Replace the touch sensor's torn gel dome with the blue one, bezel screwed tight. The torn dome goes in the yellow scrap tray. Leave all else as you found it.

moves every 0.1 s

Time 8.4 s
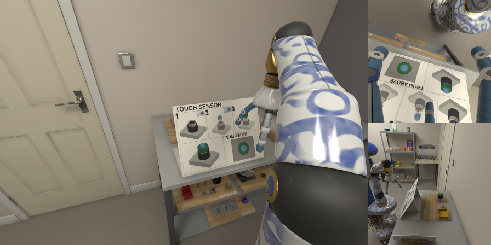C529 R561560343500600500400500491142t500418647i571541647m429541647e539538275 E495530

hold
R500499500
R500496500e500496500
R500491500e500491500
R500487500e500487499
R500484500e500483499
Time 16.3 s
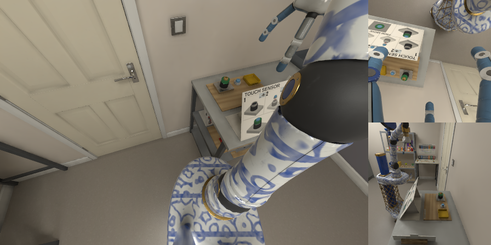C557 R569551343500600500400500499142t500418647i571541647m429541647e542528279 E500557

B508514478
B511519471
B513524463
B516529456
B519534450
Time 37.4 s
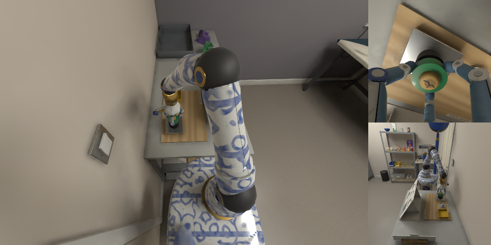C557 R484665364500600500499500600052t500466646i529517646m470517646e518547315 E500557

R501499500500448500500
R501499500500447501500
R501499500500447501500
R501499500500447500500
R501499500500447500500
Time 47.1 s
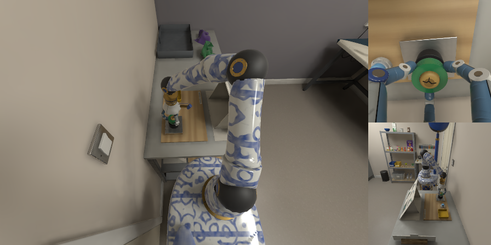C557 R484664364500600500448500415052t500466646i529517646m470517646e540555327 E500557

R500499500500448500500
R500499500500448500500
R500499499500449500500
R500499499500449500500
R500499500500450501500
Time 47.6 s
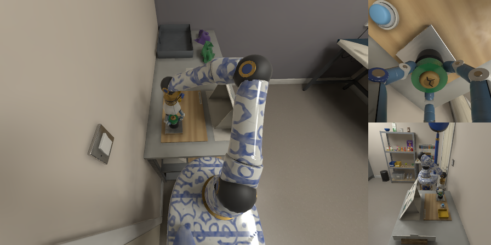C557 R484664364500600500543500410052t500466646i529517646m470517646e547561331 E500557

R500499500500457501500
R500499499500466500500
R500497499500481500500
R500495500500494500500
hold
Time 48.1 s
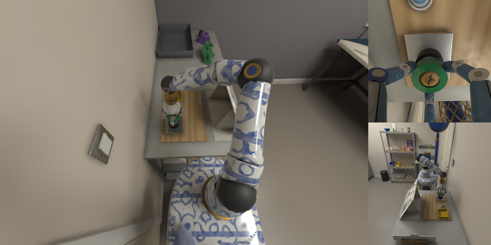C557 R484663364500600500588500452052t500466646i529517646m470517646e550564333 E500557

hold
hold
hold
R500491499
R501482501500501500500
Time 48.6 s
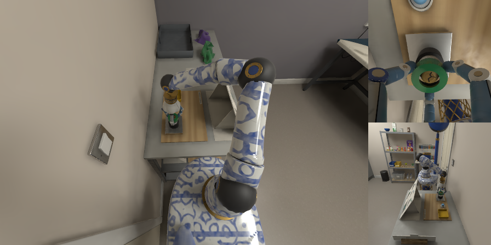C557 R484660364500600500587500451052t500466646i529517646m470517646e551563332 E500557

R505477508500504500500
R510478516500507500500
R517486526499511500500e508503500
R522495535500515500500i483489493m518487492e508510505
R525501540500516500500
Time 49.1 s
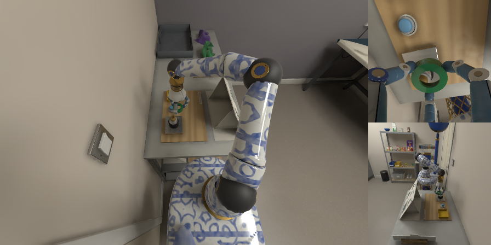C557 R492652377500600500576500435052t500466646i529517646m470517646e554563331 E500557

R526503540500517500500
R523512536501517499500
R519522531501516499500
R511532519501515500500
R505537507501513500500
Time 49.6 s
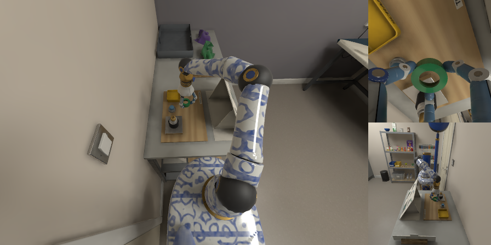C557 R502664393500600500552500415052t500466646i529517646m470517646e554572337 E500557

R501535501501508500500
R500531500501504500500
R500527500
R499522499
R500516499
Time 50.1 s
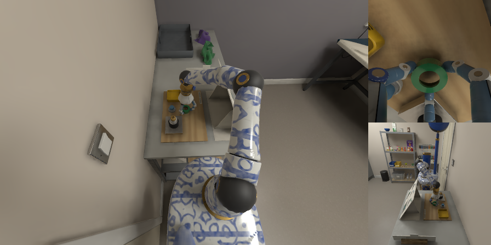C557 R502678393500600500547500412052t500466646i529517646m470517646e553579341 E500557

R500511500
R500506500
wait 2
Rt500512496i487492495m514490495
Rt500504499i495497499m505497499
Rt500499500i501500500m499500500
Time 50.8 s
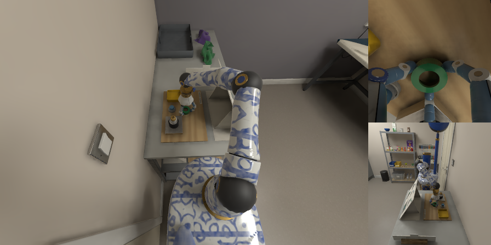C557 R502681393500600500548500412052t500466646i529517646m470516646e553581342 E500557

Rt500499500i501501500m499501500
Rt500499500i502501500m499501500
Rt500498500i502501500m499501500
Rt500495500i505503500m495503500
Rt500495500
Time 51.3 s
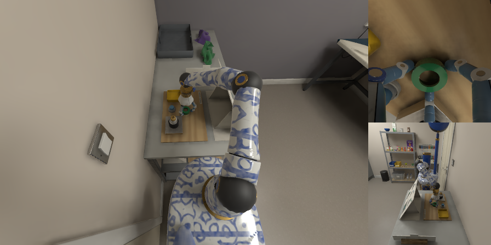C557 R502681393500600500548500412062t500461647i533519647m466519647e553581342 E500557

Ri504502500m497502500
Rm498502500
R500499499t500499500m498502500
R500491499
R500482499m497503500
R500473500m499501500
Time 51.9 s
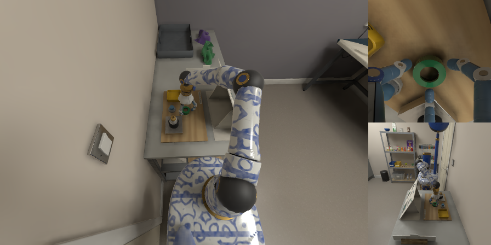C557 R502679393500600500548501412067t500458647i536521646m464521647e553578341 E500557

R500467501t500503500i498499500m503499500e504486493
R500461500t500508500i493496500m508495500e504485492
R499457498t500501500i498499500m502499500
R495458492t500507498i491495498m508495498
R490463484t500504500i497498500m503498500
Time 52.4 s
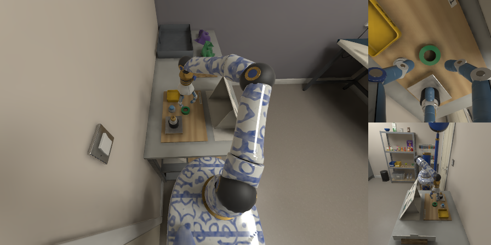C557 R501656392500600501548501412057t500463646i531518646m468519646e554568335 E500557

R483477473i496498500m504498500
R478491465t500503501m502499501
R478498464t500505499i493496498m507496498
R479500467t500502500i499500500m501499500
R482500471499500500500t500504499i496497499m505497499
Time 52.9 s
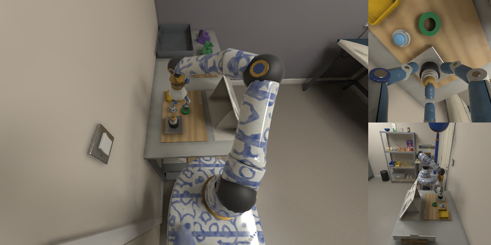C557 R490650374500600501548501412042t500470646i525514645m475515645e551558328 E500557

R484500475t500499500i502501501m498501501
R487499479t500498501i502501501
R489500483
R494500490
hold
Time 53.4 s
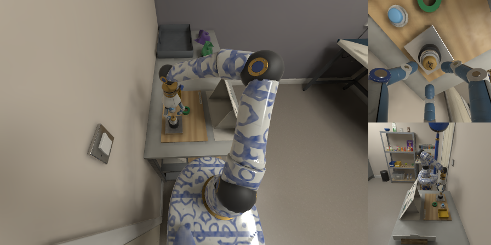C557 R484650364500600501548501412046t500469647i527515646m473515646e548554326 E500557

hold
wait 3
R500500500
hold
hold
R500510500
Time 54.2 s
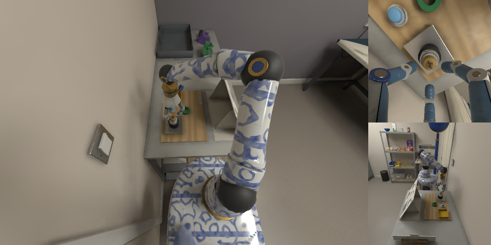C557 R484650364500600500548500412046t500468647i527515646m473515646e548554326 E500557

R500519500
R499520500e499511510
R500519500
R500515500
R500511499
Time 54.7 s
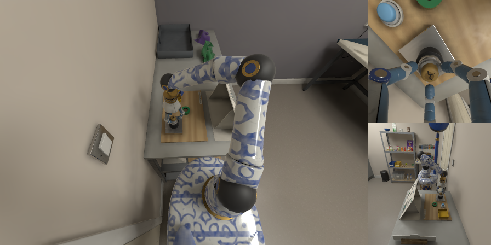C557 R484661364500600500548500412046t500469647i527515646m473515646e547559330 E500557

R500506499
hold
hold
Rt500504499i498499500m502499500
Rt500509499i493496500m507496500
Rt500513500i490494500m510494500
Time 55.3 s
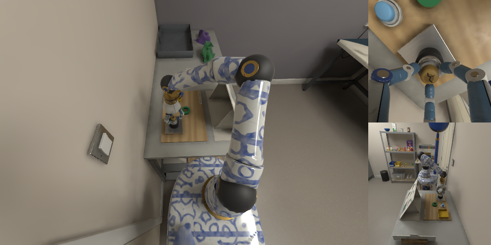C557 R484662364500600500548500412037t500475646i523513647m477513647e547560331 E500557

Rt500511500i490494500m510494500
Rt500501499i498499499m502499499
Rt500503497i495497497m504497497
Rt500507496i491495495m508495495
Rt500508497i490494495m509495496
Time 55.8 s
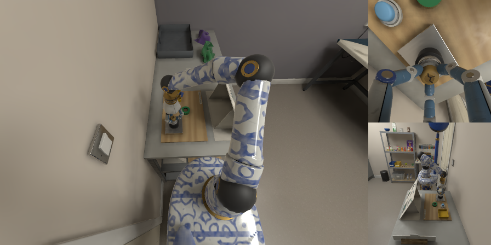C557 R484662364500600500548500412027t500479646i519511646m481511646e547560331 E500557

hold
Rt500504499i493496497m506497498
hold
hold
R500490502m506497497
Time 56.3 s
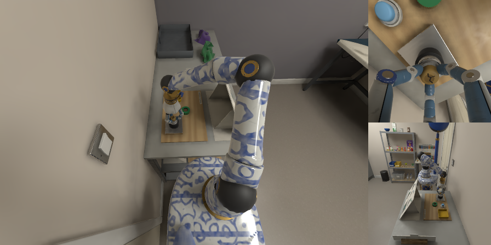C557 R484661364500600500548500412027t500479646i519511646m481511646e547560330 E500557

R500481507501501500500
R500483520502502500500
R499489534502503501500
R497495545503504502500
R498499551504504502500t500506498i492495496m508496497
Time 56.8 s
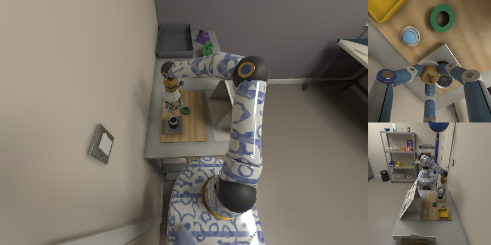C557 R483655378498600503543504410028t500479646i519511646m481511646e546562332 E500557

R498500553504504501500t500506497i491494495m509495496
R497500554504504501500t500507497i490494495
R497500554505504502500
R498500553505504502500
R498500550505504502500
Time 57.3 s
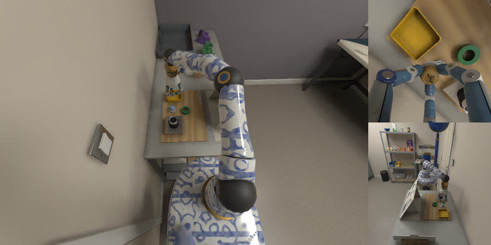C557 R482655407496599509536510407027t500479646i519511646m481511646e536577341 E500557

R497502546505504502500
R497508539505503501500
R498514530504503501500
R499519517503503501500
R500521506503502501500
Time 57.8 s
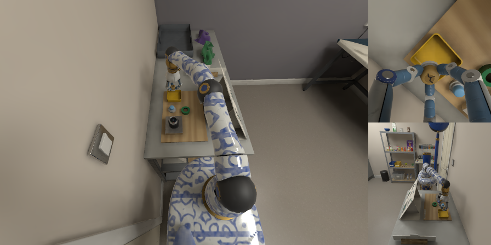C557 R481662426494599515530516406027t500479646i519511646m481511646e524593345 E500557

R500513501
hold
R499500500
hold
R500502499
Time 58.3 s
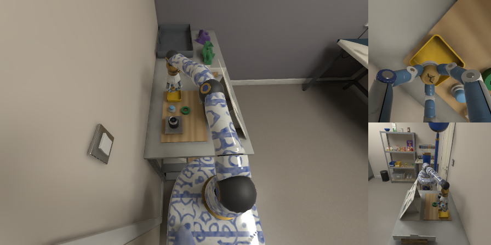C557 R480664426494598516529518406027t500479646i519511646m481511646e525593346 E500557

R500511496
R500520493
R500524495e507508503
R500524499e503512502
R500520500e501511502
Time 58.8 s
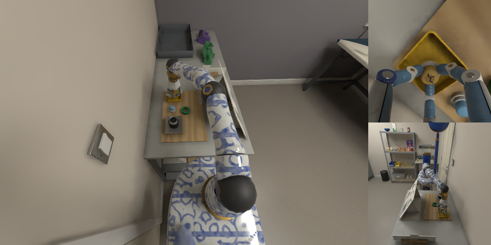C557 R480674424494598516529518406027t500479646i519511646m481511646e527596347 E500557

R500515500
R500508499
hold
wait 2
Rt500503499i495497498m505497498
Rt500499500i500499500m501500500
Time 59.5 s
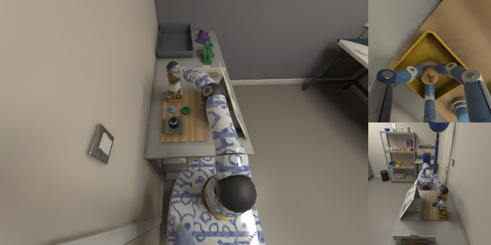C557 R480678424494598516529518406027t500479646i519511646m481511646e527599347 E500557

Ri501501500m499501500
Rt500499500i502501500m498501500
Rt500498500i502502500m497501500
Ri502501500m497501500
Rt500498500m498501500
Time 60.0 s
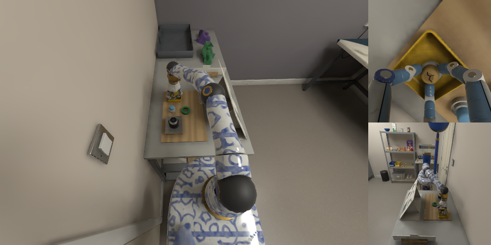C557 R480679424494598516529518406034t500476646i522512646m478512646e528599347 E500557

Rt500498500i501501500
R500494500t500498500m499501500
R500484500i501501500
R500476495498500499500t500495500i504503500m496503500
R499473486496500498500
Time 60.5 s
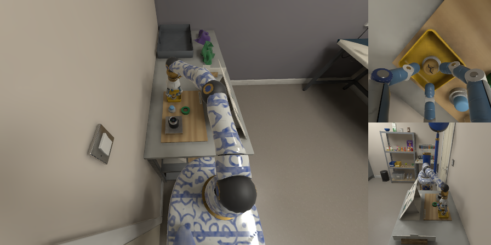C557 R480671422495599515530516406041t500471646i525514646m476514646e528595346 E500557

R498477474494500498500
R498488463493500498500
R498496460493500497500
R497499463493500498500
R498500467494500498500
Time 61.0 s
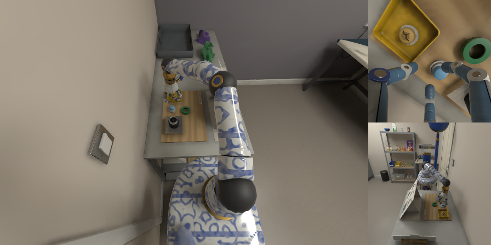C557 R479666403499600504530505405045t500469646i527516646m474516646e533582343 E500557

R499500472495500498500e507492497
R499500481496500499500
hold
hold
hold
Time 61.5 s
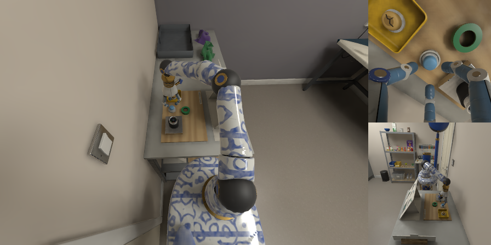C557 R479666397500600500530500405045t500469646i527516646m474516646e535580343 E500557

R500509498
R500519497
R500521498
R500518499
R500515499
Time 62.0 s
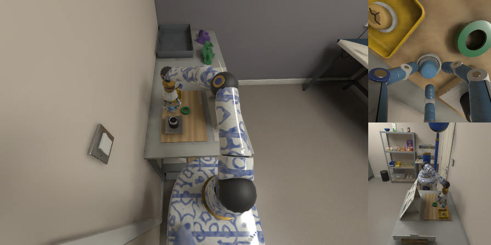C557 R479675396500600500530500405045t500469646i527516646m474516646e535583344 E500557

R500512500
hold
R501502500
hold
Rt500505500i496497500m504498500
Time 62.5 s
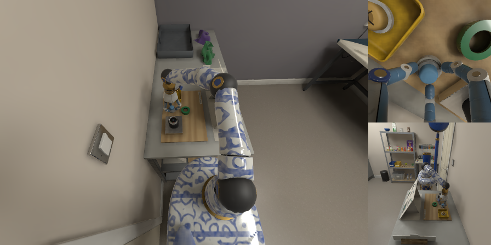C557 R479678396500600500530500405045t500469646i527516646m474516646e534585344 E500557

Rt500510500i491495500m508495500
Rt500511500i490494500m509494500
Rt500511500i490494500m509494500
Rt500501499i498499499m502499499
Rt500504497i494496496m504498497
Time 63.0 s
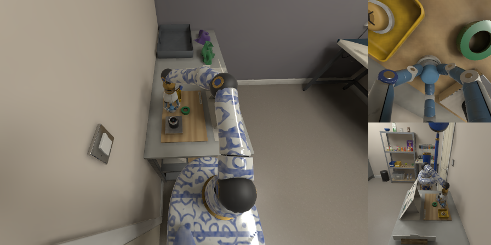C557 R479678396500600500530500405028t500478647i519511647m481511647e534585344 E500557

Rt500507496i490494494m508495495
Rt500505498i494496497m505497498
Rt500504498
Rm505498498
hold
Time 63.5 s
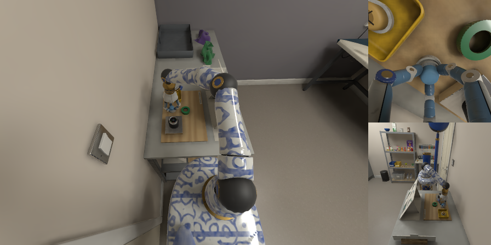C557 R479678396500600500530500405028t500478646i519511646m481511646e534585344 E500557

hold
R500489500
R500478500
R500469500
R500463499
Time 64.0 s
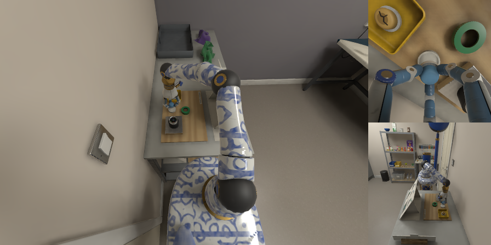C557 R479667396500600500530500405027t500478646i519511646m481511646e535581343 E500557

R500457496
R501455489
R504467474t500505498i493495496m506496497e514473486
R507483460t500506498i492494495m508496496
R507493455i491494495
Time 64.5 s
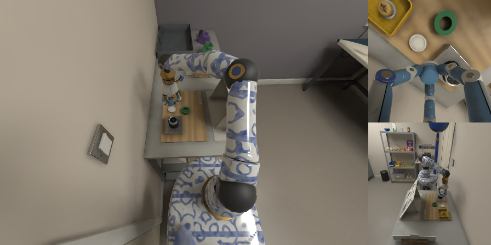C557 R481651382500600501530501405027t500478646i519511646m482511646e541566335 E500557

R506498456m508496496
R506502461
R505504467
R504508476
R502512485
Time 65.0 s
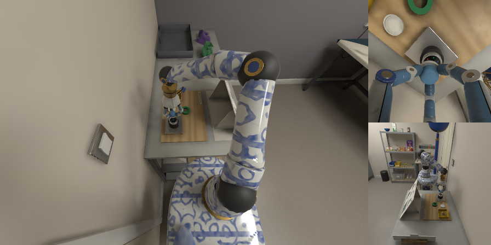C557 R483652365500600501530501405027t500478646i519511646m482511646e547555327 E500557

R501509493t500505498i493495497m506497497
Rt500504499i494496498m504498498
hold
Ri494496497
R500500500
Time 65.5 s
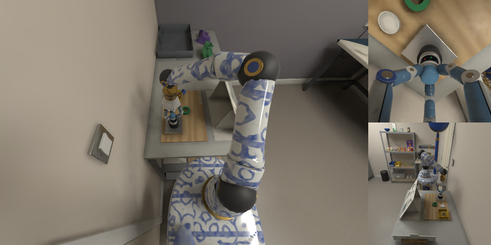C557 R484655364500600500530500405028t500478646i519511646m481511646e547556327 E500557

R500505500
R500511500
R500512500
R500509500
R500505500
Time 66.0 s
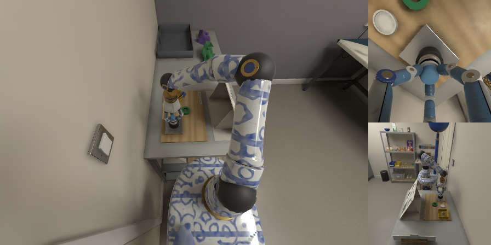C557 R484660364500600500530500405028t500478646i519511646m481511646e546558329 E500557

hold
R500502500
R500504500
R500505500
R500505500
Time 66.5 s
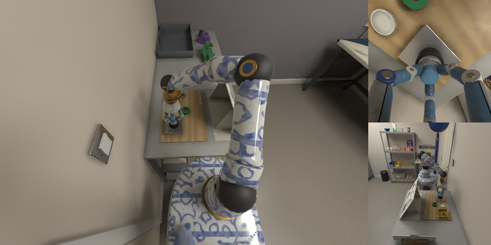C557 R484662364500600500530500405028t500478646i519511646m481511646e546558330 E500557

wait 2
Rt500503498i495497498
Rt500501499i498499499m501499499
Rt500499500i501500500m499500500
R500501500t500499500i501501500m499501500
Rt500498500i502501500m498501500
Rt500497500i503502500m497502500
Rt500493501i506503501m495503501
Ri508504501m495503501
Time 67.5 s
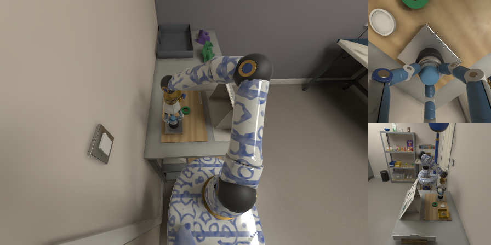C557 R484662364500600500530500405038t500472646i523514646m477513646e545559330 E500557

Ri505503501m496502501
Rt500498500m497502500
R500498500t500497500i502501500m497502500
R500491500t500492500i506503500m493504500
R502483501t500487500i511506500m489507500
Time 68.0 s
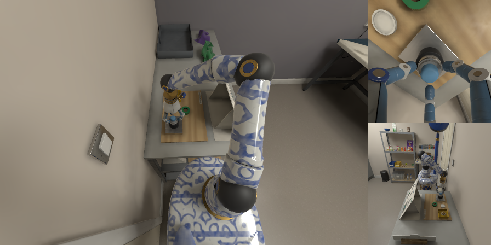C557 R484660364500600500530500405054t500465647i530517647m470517646e546558329 E500557

R506480509t500488500i510506500m489506500
R511481518t500493500
R517489528
R522496535
R525499539e511517511
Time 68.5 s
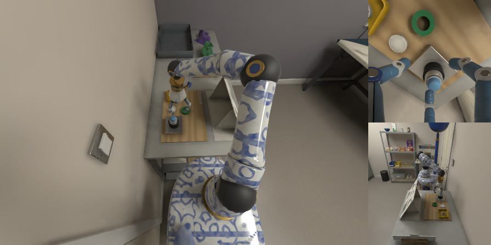C557 R492653378500600500530500405073t500455647i538522646m461522646e550559329 E500557

R524501538
R521506534
R518512528
R512520518
R505525509
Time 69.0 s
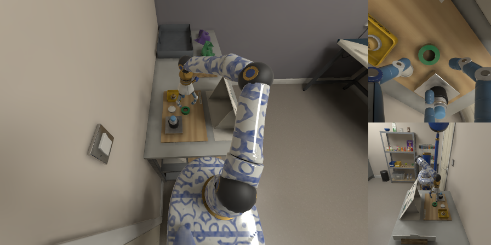C557 R502660393500600499530499405073t500455647i538522646m461522646e553569336 E500557

R501524503
R500519501
R500511500
hold
hold
